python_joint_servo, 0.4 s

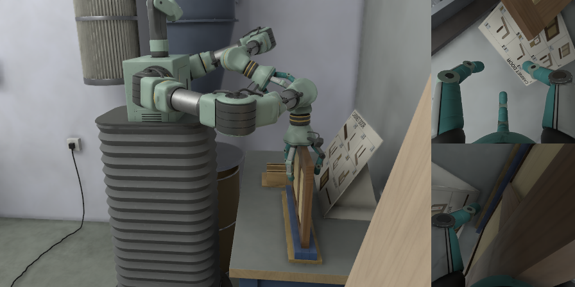R joints 85 44 -85 103 -131 111 23, 499 -225 180, 3 0 -100, -100 0 -3, 88, tips 0 -52 147, 45 26 147, -45 26 147. L joints 110 12 -94 132 92 -123 147, 484 -24 381, 86 -13 -50, -47 19 -86, 76, tips 0 46 146, 39 -23 146, -40 -23 146. Torso joints 367. Base. Camera 382 -1265 600, -13 94 -31, 99 13 -2
right.servo_j([1.476, 0.768, -1.482, 1.800, -2.289, 1.943, 0.396])
right.gripper.move(0.088)
right.move_thumb(0.000, -0.052, 0.147)
right.move_index(0.045, 0.026, 0.147)
right.move_middle(-0.045, 0.026, 0.147)
left.servo_j([1.920, 0.203, -1.643, 2.296, 1.598, -2.151, 2.562])
left.gripper.move(0.076)
left.move_thumb(0.000, 0.046, 0.146)
left.move_index(0.039, -0.023, 0.146)
left.move_middle(-0.040, -0.023, 0.146)
torso.move(0.367)
base.move(0.000, 0.000, 0.000)

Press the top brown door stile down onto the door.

right.servo_j([1.446, 0.757, -1.495, 1.778, -2.285, 1.930, 0.396])
right.move_index(0.046, 0.026, 0.147)
left.servo_j([1.916, 0.204, -1.640, 2.288, 1.596, -2.147, 2.551])
left.move_index(0.040, -0.023, 0.146)
